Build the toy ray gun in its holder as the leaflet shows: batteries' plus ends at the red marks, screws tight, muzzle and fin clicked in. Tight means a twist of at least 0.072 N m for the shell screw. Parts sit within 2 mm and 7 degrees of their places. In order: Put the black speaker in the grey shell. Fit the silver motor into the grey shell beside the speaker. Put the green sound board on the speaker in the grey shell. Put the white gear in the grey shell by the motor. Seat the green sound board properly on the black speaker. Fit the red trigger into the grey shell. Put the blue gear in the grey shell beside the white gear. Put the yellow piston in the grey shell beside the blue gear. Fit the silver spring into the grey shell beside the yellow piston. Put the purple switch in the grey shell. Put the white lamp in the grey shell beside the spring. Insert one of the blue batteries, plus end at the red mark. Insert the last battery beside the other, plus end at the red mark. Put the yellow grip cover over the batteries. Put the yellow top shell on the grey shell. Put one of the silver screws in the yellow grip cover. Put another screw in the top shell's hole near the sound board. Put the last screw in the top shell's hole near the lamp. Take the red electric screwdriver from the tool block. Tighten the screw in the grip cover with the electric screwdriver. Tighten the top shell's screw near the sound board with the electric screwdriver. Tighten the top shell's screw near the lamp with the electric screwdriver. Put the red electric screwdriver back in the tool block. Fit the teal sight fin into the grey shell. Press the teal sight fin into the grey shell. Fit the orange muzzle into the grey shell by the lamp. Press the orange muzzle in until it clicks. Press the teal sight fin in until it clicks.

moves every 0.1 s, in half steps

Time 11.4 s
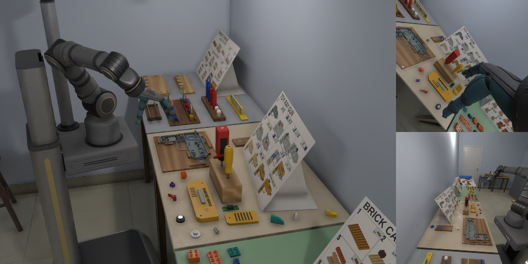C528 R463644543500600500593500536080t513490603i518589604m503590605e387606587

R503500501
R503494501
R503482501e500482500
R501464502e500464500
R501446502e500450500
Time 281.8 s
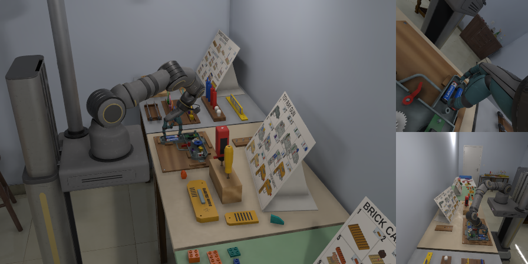C528 R470714654499600498402499480035t512507605i513572606m505537562e475629598

R499474506
R499488503
hold
hold
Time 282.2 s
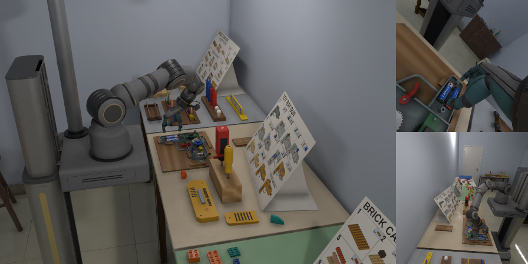C528 R470711655499600498402499480035t512507605i513572606m505537562e475628599

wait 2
Rt500498500i501503500m500500504
Rt500493500i503508500m499504519
Rt500487500i505514500m499524537
Rt500485499i505514499m500544538
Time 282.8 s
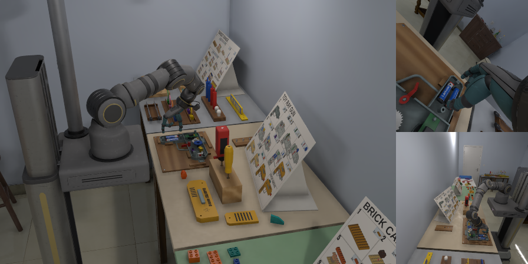C528 R470712655499600498402499480047t512500605i516580606m504540581e475628599

Ri502509498m501545524
Ri503504499m501533507
Rm501517500
hold
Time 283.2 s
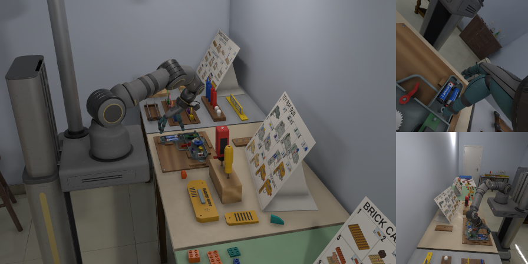C528 R470712655499600498402499480080t512490603i519588605m505585606e475628599

hold
R510488469502510499500t500506501i500497501m500497500
R522478439502518499500t500509501i500495501m500495500
R534464407502528499500m500495500
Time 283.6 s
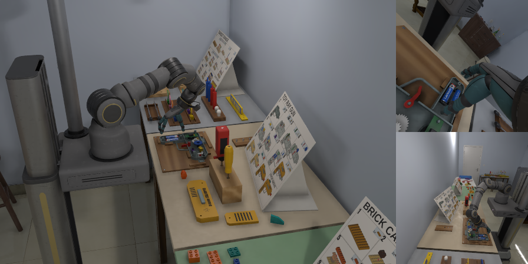C528 R471710652500600499401499484079t512495604i520586605m505587605e477624594

R540458388500534500500i500495500m500495500
R544454379498538501500i500495500m500495500
R545454373498538501500t500504500i500498500m500498500
R545452373498538501500t500508501i500497501m500496500
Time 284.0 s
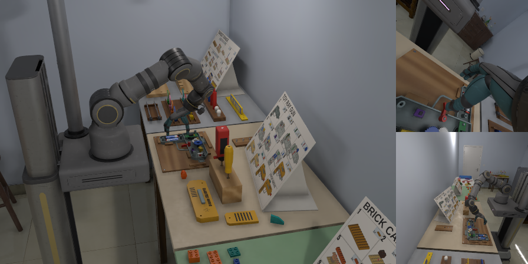C528 R478703633500600499400500505068t512500604i520580605m505581605e480611576

R545452373500538500500t500499500i500499500m500498500
R545454373500540500500
R545454373500540500500
R545454373498538501500
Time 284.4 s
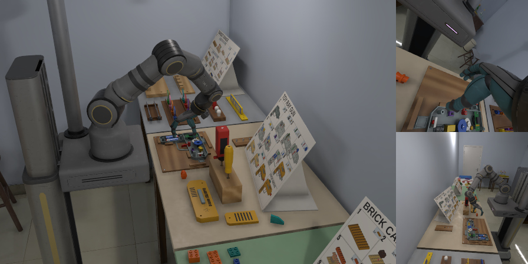C528 R485695612500600500404500527067t512500605i520579605m505579605e475600559

R545454373498538501500
R545454373498538501500
R545454373501538502500
R545454373501538502500
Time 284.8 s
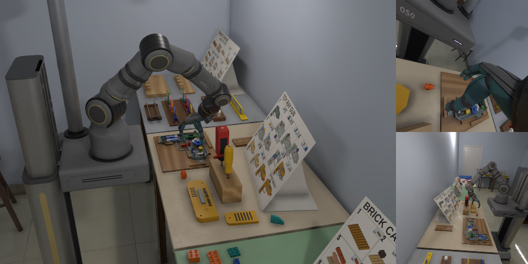C528 R493688591500600500412500548068t512499604i520579605m505579605e466592547

R545454373500538500500
R544454376498540501500
R546456375498540501500
R551470376500540500500
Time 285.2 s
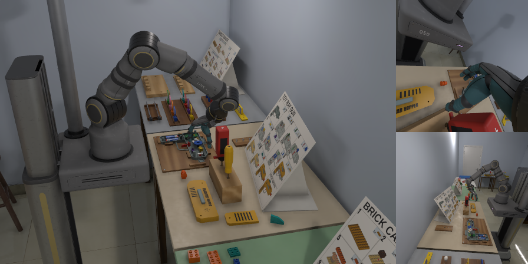C528 R500680570499600500425499567068t512499604i520579605m505579605e459589540

R555492378500542500500
R560526389500542500500
R564556401497542499500
R567580414497540499500
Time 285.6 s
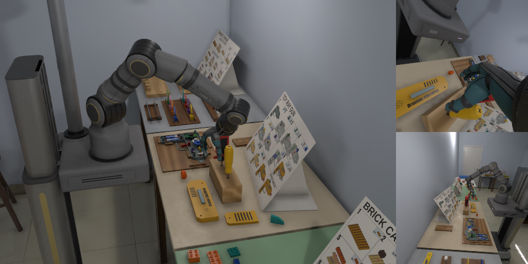C528 R510682551499600501444499583068t512499604i520579605m505579605e461594532

R568594423499540498500
R569598424499540498500
R569600427499540498500
R569600427499540498500
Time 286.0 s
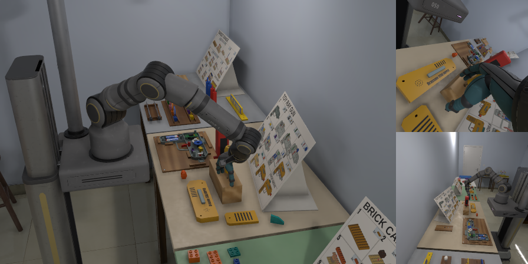C528 R521697537499600501464499593068t512499604i520579605m505579605e469608525

R566598429499538498500
R560588438499534498500
R549572450499528498500
R530546470
